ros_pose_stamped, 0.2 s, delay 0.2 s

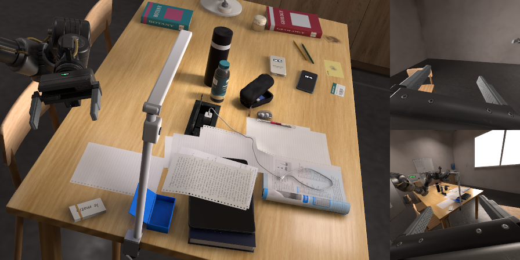R 504 -56 450, -7 100 -7, 99 8 11, 110. L 443 457 431, 88 -46 -7, -46 -84 -27, 110. Camera 1160 182 1072, -58 50 -64, 55 82 15
right_pose: {position: {x: 0.5040, y: -0.0556, z: 0.4503}, orientation: {x: -0.469, y: -0.561, z: -0.491, w: 0.473}}
right_gripper: {position: 0.1100}
left_pose: {position: {x: 0.4432, y: 0.4573, z: 0.4312}, orientation: {x: 0.679, y: -0.270, z: 0.679, w: 0.071}}
left_gripper: {position: 0.1100}

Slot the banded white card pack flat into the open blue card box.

right_pose: {position: {x: 0.5041, y: -0.0555, z: 0.4762}, orientation: {x: -0.469, y: -0.561, z: -0.491, w: 0.474}}
left_pose: {position: {x: 0.4433, y: 0.4576, z: 0.4316}, orientation: {x: 0.680, y: -0.270, z: 0.679, w: 0.071}}
